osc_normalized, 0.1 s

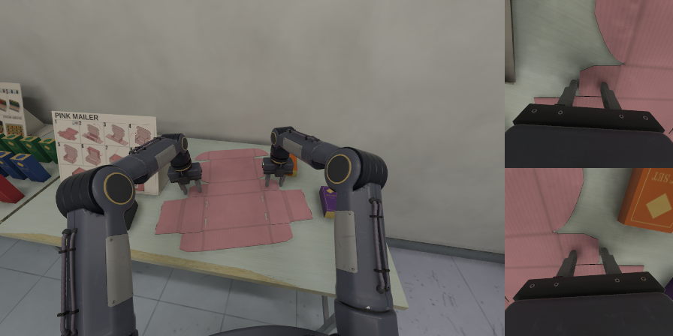R 627 -173 15, 0 8 -100, -2 -100 -8, 47. L 631 155 15, 0 -8 -100, -1 -100 8, 46. Base. Camera 56 -11 611, 75 -10 -66, -13 -99 0

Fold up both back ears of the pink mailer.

[0.001, 0.012, 0.018, 0.000, 0.000, 0.000, 0.18, 0.000, -0.008, 0.018, 0.000, 0.000, 0.000, 0.19, 0.000, 0.000, 0.000]
